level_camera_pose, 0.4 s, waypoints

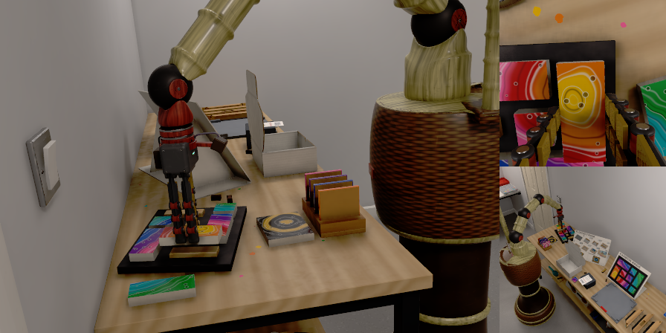R -152 388 891, 1 100 0, -10 0 -99, 49. Base. Camera 1307, -2 29 96, 100 8 0
R462597473501600500490500401049 B500500500

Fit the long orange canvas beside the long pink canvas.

R462597473501600500490500401040
